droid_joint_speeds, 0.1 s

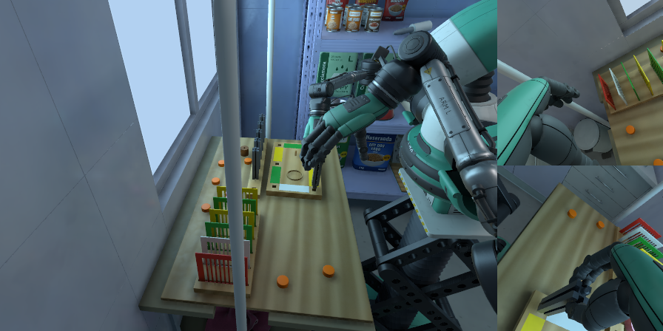R joints 60 76 -57 133 104 -64 -36, 327 -149 178, -2 -1 -100, 8 100 -1, 19, tips 15 28 124, 24 61 126, 7 63 125, -10 43 56, -22 42 51. L joints 114 65 -62 134 91 -110 75, 349 199 418, 0 0 -100, -98 -18 0, 96, tips 15 12 123, 21 -106 124, 4 -106 125, -13 -107 122, -28 -104 102. Torso joints 277. Base. Camera 454 707 754, 11 -80 -59, -99 -12 -1

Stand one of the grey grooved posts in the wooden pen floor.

[-0.13, 0.11, 0.00, -0.03, 0.12, 0.23, -0.24, 0.96, 0.000, 0.000, 0.000, 0.000, 0.000, 0.000, 0.000, 0.000, 0.000, 0.000, 0.000, 0.000, 0.000, 0.000, 0.000, 0.00, 0.00, 0.00, 0.00, 0.00, 0.00, 0.00, 0.00, 0.000, 0.000, 0.000, 0.000, 0.000, 0.000, 0.000, 0.000, 0.000, 0.000, 0.000, 0.000, 0.000, 0.000, 0.000, 0.000, 0.000, 0.000, 0.00]
